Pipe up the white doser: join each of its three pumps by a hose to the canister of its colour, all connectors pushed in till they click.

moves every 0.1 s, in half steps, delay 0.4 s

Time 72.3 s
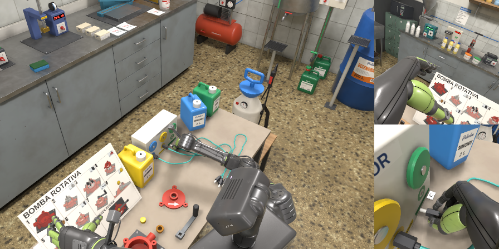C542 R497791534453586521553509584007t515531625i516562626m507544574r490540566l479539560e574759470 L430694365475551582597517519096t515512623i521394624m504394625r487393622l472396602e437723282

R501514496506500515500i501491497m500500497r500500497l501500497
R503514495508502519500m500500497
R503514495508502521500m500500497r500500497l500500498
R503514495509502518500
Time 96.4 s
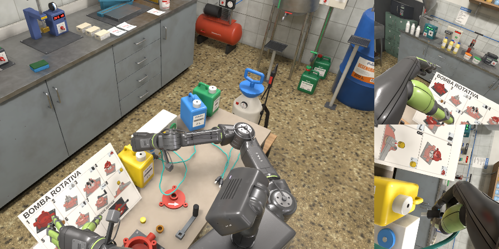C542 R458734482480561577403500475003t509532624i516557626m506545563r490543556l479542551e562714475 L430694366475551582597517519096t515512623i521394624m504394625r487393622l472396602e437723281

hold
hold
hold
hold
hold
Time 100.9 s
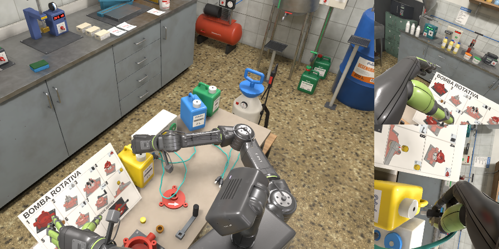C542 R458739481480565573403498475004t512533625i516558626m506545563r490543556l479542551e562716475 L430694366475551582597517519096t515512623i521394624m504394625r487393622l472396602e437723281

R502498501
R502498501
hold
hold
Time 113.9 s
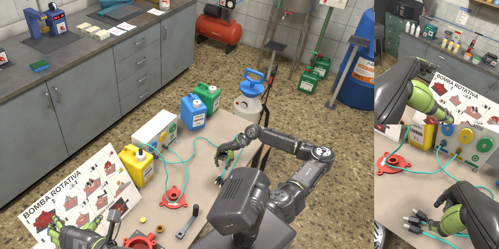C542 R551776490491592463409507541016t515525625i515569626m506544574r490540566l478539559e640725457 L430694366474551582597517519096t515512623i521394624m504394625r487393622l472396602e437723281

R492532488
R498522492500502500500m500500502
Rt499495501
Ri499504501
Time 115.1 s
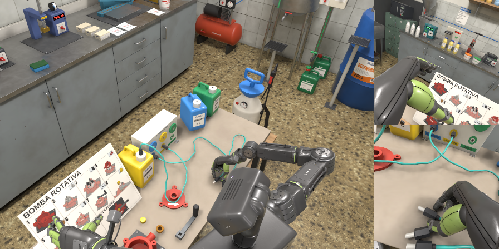C542 R547792485482593467421506561012t515527625i516563625m506544574r490540566l479539560e641726456 L430694365474551582597517519096t515512623i521394624m504394625r487393622l472396602e437723281

R504520493494500495500t501505498i501497499m500500499
Rt501509497i501494497m500500497r500500497l500500498
Rt501512496i501491496l501500497
R506520492490498501500i501491497m500500497r500500497
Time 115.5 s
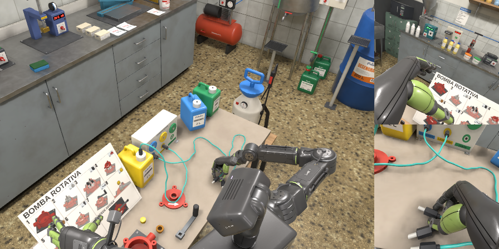C542 R546792485479593470426505567007t515530625i515561625m506544574r490540566l479539560e642726455 L430694365474551582597517519096t515512623i521394624m504394625r487393622l472396602e437723282

R507520494483500507500m500500497r500500497l501501497
R510520497478500511500m500500497r500500497
R510522497475500514500m500500497r500500497l500500498
R508522498475500516500m500500497r500500497l500500498
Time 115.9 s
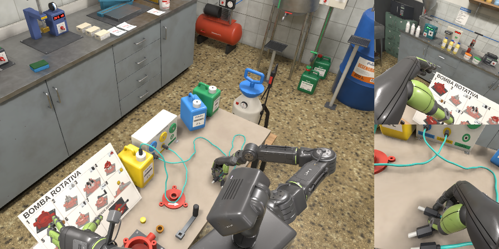C542 R546792485479593469427505568006t515531624i516561624m506544572r490540564l479539558e642726455 L430694365475551582597517519096t515512623i521394624m504394625r487393622l472396602e437723281

R507522496475500516500
R507522496477500515500m500500497r500501497l500501498
R505520496481500512500
R505520494487500506500m500500497l500501498
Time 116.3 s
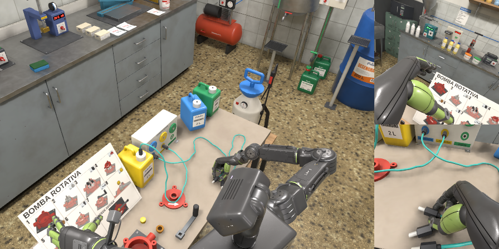C542 R547792485469585458427506568005t515532624i516560624m506544569r490540561l479540555e642726455 L430694365474551582597517519096t515512623i521394624m504394625r487393622l472396602e437723281

hold
Rm500501498r499501499l500501499
hold
Rt501511497i501492498r500502499
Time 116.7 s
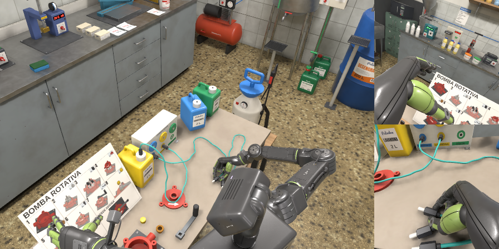C542 R547792485458574448427506568005t515532624i516560624m507544565r490541558l479540552e641727455 L430694365475551582597517519096t515512623i521394624m504394625r487393622l472396602e437723281

Rt501519494i502484495m500500501r500501500l500500501
Rt503527489i504476490
hold
R502518493t502527489i504476489m500500499r499501499l499500500
R494508500t503527489
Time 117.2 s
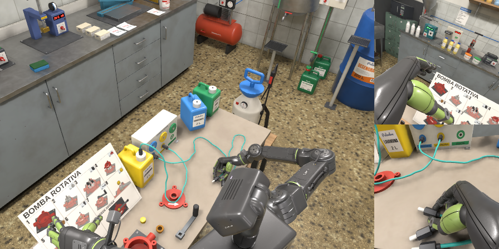C542 R547792485457573447426506567005t516532624i516560624m507545563r490542556l479542551e641727455 L430694365475551582597517519096t515512623i521394624m504394625r487393622l472396602e437723281

R482494509493502498500
R464482525491512498500
R449472540489524499500t503527489
R445470547489530497500t502519494i501484494
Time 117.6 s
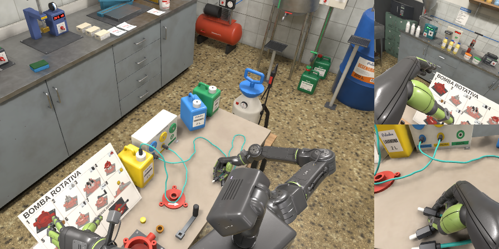C542 R547792485457573447427506568004t516533624i517559624m507545564r490542557l479542551e641727455 L430694365475551582597517519096t515512623i521394624m504394625r487393622l472396602e437723281

R449472548488532495500t503513497i500490497
R455478544488534493500
R460484543488536493500t503513496
R466486541488536493500
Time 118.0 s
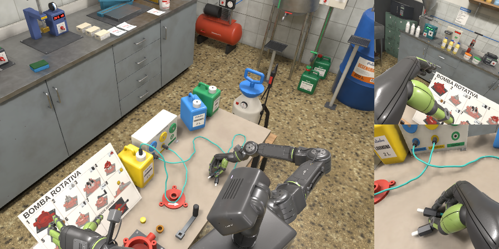C542 R540789490454571447433511573004t514533624i518558624m507545563r489543556l478542551e638729458 L430694366474551582597517519096t515512623i521394624m504394625r487393622l472396602e437723281

R470488540488534493500
R472490539488534493500
R474492539488534493500
R474492539490534493500
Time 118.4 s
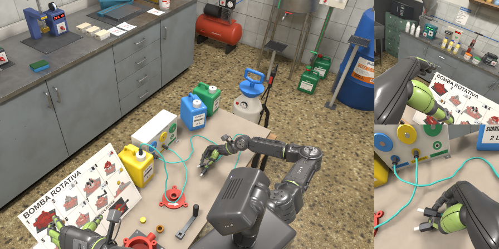C542 R531785499446569452451520585005t514533625i517559625m507545563r489543556l478542551e632732463 L430694366474551582597517519096t515512623i521394624m504394625r487393622l472396602e437723281

R474492539490536493500
R476492538488536493500
R475490536488534495500
R473490537490534495500e454494520
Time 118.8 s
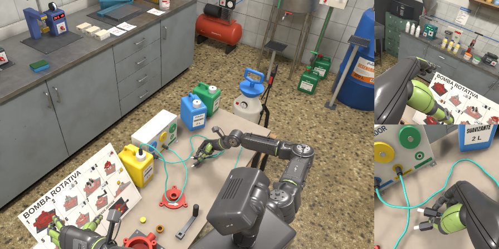C542 R523783510437568462479531593004t514533624i517560625m507545563r489543556l478542551e625733468 L430694366474551582597517519096t515512623i521394624m504394625r487393622l472396602e437723281

R473492537490534493500
R473494535488534493500t502513496i501488496l501500500
R470498532488534493500t502512496
R470498527490532493500
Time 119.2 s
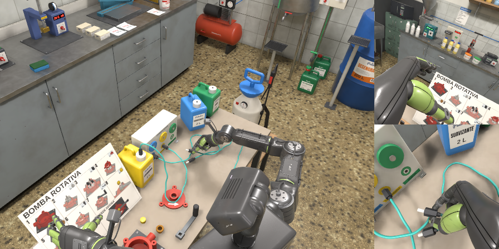C542 R518781519432568474505540592004t513533624i517560625m507545563r489543556l478542551e616734472 L430694366474551582597517519096t515512623i521394624m504394625r487393622l472396602e437723281

R471500523491530492500
R476504517492526494500
R481504512493520496500
R488500508498512499500
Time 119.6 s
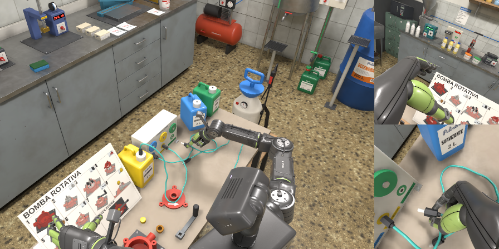C542 R511780528430570486530547583004t513533624i516560625m507545562r489543556l478542551e604733476 L430694366475551582597517519096t515512623i521394624m504394625r487393622l472396602e437723282

R497498503
hold
R502498499500500500500
hold
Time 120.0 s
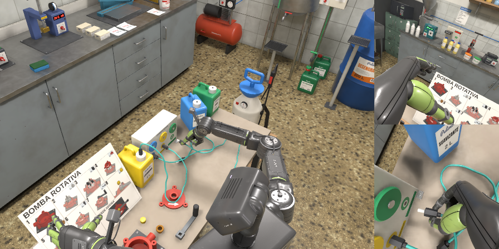C542 R506781533431572494547551572005t513532624i516559625m507545562r489543556l478542551e593733478 L430694366475551582597517519096t515512623i521394624m504394625r487393622l472396602e437723282

R501498498
R510498491502492499500
R522498481506482500500
R530496473511472501500
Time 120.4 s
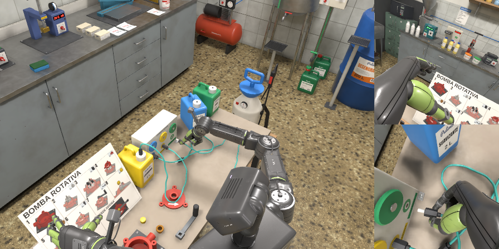C542 R505781533431572496549551571005t513532624i516559625m507545562r489543556l478542551e592733478 L430694366475551582597517519096t515512623i521394624m504394625r487393622l472396602e437723282

R535496469513466502500
R534498467513464502500
R534498467513464500500t501513496
R534498467515464500500
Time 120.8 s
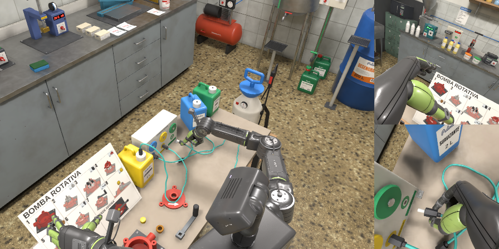C542 R507782531431573493544549575005t513532624i516559625m507545562r489543556l478542551e595734478 L430694366475551582597517519096t515512623i521394624m504394625r487393622l472396602e437723282

R532500468513466502500e553492482
R531500470513466502500e544488485
R530502473513464500500
R528502475513464500500
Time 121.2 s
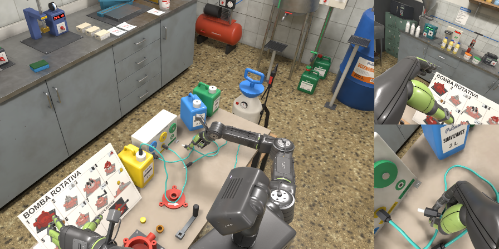C542 R514781524434573483522541589005t513532624i516559625m507545562r489543556l478542551e608734475 L430694366475551582597517519096t515512623i521394624m504394625r487393622l472396602e437723282

R526504476513464500500
R526506476515464500500
R526506476515464502500
R524504476513464502500
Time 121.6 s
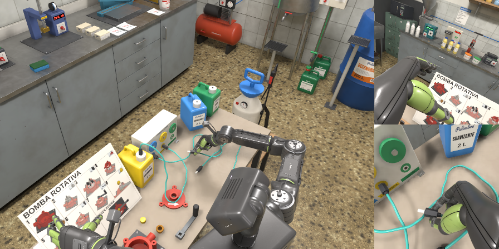C542 R521782517440575473497531595005t512532624i516559625m507545562r489543556l478542551e619732471 L430694366475551582597517519096t515512623i521394624m504394625r487393622l472396602e437723281

R524506476513464500500
R524506476515464500500
R526508474515464500500
R526508474513464502500
